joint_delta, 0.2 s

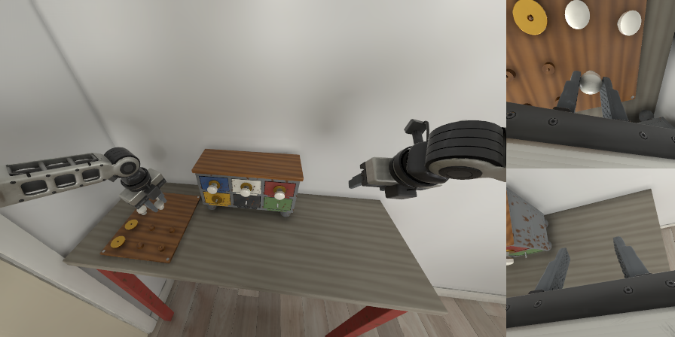R joints 121 56 -123 125 66 -62 -107, 472 -216 236, 56 2 -83, 5 -100 0, 62. L joints 72 71 -90 96 76 -64 -78, 455 393 70, 19 1 -98, 94 -29 18, 28. Torso joints 481. Base. Camera 125 14 527, 78 12 -62, 16 -99 0

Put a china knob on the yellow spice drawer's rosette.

L452546498650294607769493 B500500500
